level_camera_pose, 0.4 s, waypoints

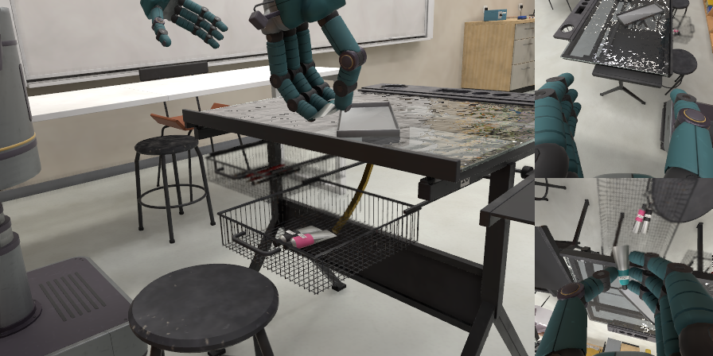R 106 146 917, 27 96 1, -69 18 70, 21, tips 0 -27 231, 37 22 234, 0 23 235, -37 20 234. L -252 42 1719, 60 64 -47, -63 1 -78, 202, tips 0 120 232, 37 -117 234, 0 -117 234, -37 -117 234. Camera 424, -2 30 95, 100 6 0
R527537479527596501431518570021t500500500i500500500m500500500r500500500 L437510680560564453437501422202t500500500i500500500m500500500r500500500

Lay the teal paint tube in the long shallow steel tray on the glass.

R541534513540591507420531551007t500516494i500493497m500491497r500492497 L437510680560564453438501422202
